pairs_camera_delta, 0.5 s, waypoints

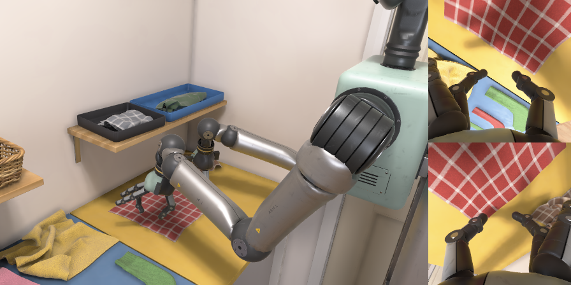R -55 144 1334, -16 81 57, -37 -59 72, 44, tips 0 -32 145, 23 103 129, 0 30 146, -23 102 129. L -193 214 1121, -31 86 41, 95 32 5, 44, tips 0 32 145, 23 -102 129, 0 -30 146, -23 -102 130. Base. Camera 1549, 8 -91 -41

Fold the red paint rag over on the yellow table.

R: position x=-45 y=-4 z=+35 rotation rx=+4.6 ry=-30.5 rz=-11.6 thumb thumb_x=+0 thumb_y=+0 thumb_z=+0 index index_x=+0 index_y=+0 index_z=+0 middle middle_x=+0 middle_y=+0 middle_z=+0 ring ring_x=+0 ring_y=+0 ring_z=+0 | L: position x=-37 y=+10 z=+50 rotation rx=-1.9 ry=+22.2 rz=+10.3 thumb thumb_x=+0 thumb_y=+0 thumb_z=+0 index index_x=+0 index_y=+0 index_z=+0 middle middle_x=+0 middle_y=+0 middle_z=+0 ring ring_x=+0 ring_y=-1 ring_z=+0 | base forward=+0 left=+0 turn_left=+0.0
